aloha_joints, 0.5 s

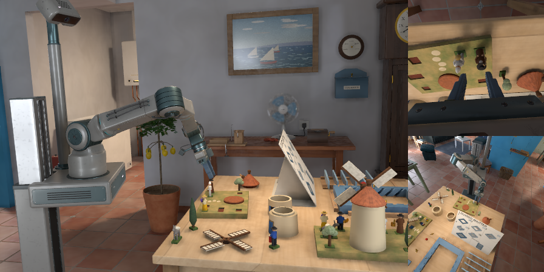R joints -156 -70 -110 114 -101 69 -74, 558 178 911, 36 -8 -93, 23 97 0, 37. Torso joints 592. Base. Camera 479 -1531 1347, 3 99 -15, 100 -4 -4
[-2.719, -1.213, -1.918, 1.988, -1.767, 1.198, -1.289, 0.34, 0.592, 0.000, 0.000, 0.000]

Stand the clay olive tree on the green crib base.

[-2.657, -1.276, -1.880, 1.716, -1.461, 1.274, -1.298, 0.56, 0.592, 0.000, 0.000, 0.000]
